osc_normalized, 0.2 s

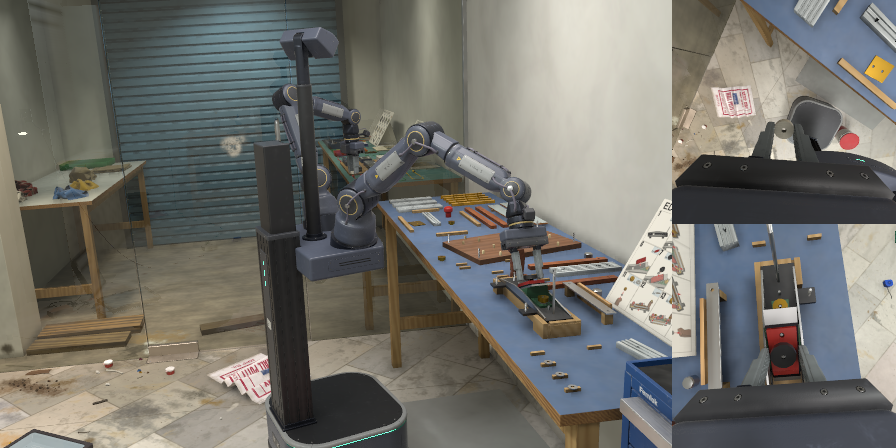R 274 -798 951, -11 -41 -90, -96 28 -1, 42. L 300 393 1074, 1 1 -100, 24 -97 0, 26. Base. Camera -734 -2073 1499, 35 91 -24, 93 -37 -6

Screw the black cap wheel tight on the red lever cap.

[-0.001, 0.012, 0.024, 0.000, 0.000, 0.000, 0.10, 0.000, 0.000, 0.000, 0.000, 0.000, 0.000, 1.00, 0.000, 0.000, 0.000]
